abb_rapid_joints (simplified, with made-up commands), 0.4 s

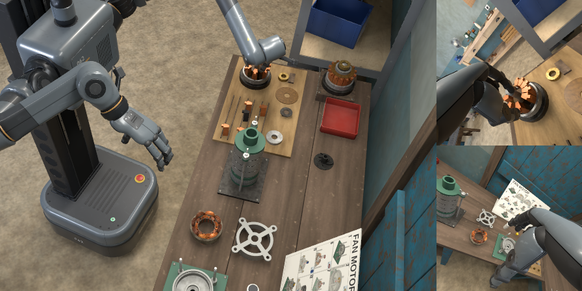R joints 39 101 0 128 96 -86 48, 478 -288 1185, 0 0 -100, 100 0 0, 96, tips 17 -13 122, 29 106 124, 6 107 125, -18 107 121. L joints 101 64 -112 90 94 -105 143, 564 381 941, -19 4 -98, 30 -95 -9, 18, tips 17 -22 124, 26 -70 125, 6 -44 75, -13 -40 67. Torso joints 591. Base. Camera 879 -875 2143, -21 56 -80, 91 41 5
T_ROB_R: MoveAbsJ [38.7,100.9,0.2,127.8,96.2,-86.0,48.2], v10, fine, tool0;
T_ROB_R: g_MoveTo 96.0;
T_ROB_R: Set_thumb [16.8,-12.7,121.9];
T_ROB_R: Set_index [29.1,105.9,123.5];
T_ROB_R: Set_middle [5.6,107.0,124.6];
T_ROB_R: Set_ring [-18.0,106.8,121.1];
T_ROB_L: MoveAbsJ [100.8,63.9,-112.2,90.4,94.4,-104.9,142.7], v10, fine, tool0;
T_ROB_L: g_MoveTo 18.1;
T_ROB_L: Set_thumb [17.0,-22.2,123.5];
T_ROB_L: Set_index [25.6,-69.9,124.7];
T_ROB_L: Set_middle [5.6,-43.6,74.9];
T_ROB_L: Set_ring [-13.1,-40.3,66.5];
Set_torso [591.2];
Set_base [0.0,0.0,0.0];

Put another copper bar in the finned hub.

T_ROB_R: MoveAbsJ [38.8,100.9,0.1,127.8,96.2,-86.0,48.2], v10, fine, tool0;
T_ROB_L: MoveAbsJ [104.8,55.5,-112.4,94.5,102.3,-100.7,160.3], v300, fine, tool0;
T_ROB_L: g_MoveTo 17.9;
T_ROB_L: Set_thumb [17.0,-22.8,123.4];
T_ROB_L: Set_index [25.6,-69.6,124.7];
T_ROB_L: Set_middle [5.6,-43.6,74.3];
T_ROB_L: Set_ring [-13.1,-40.3,66.7];
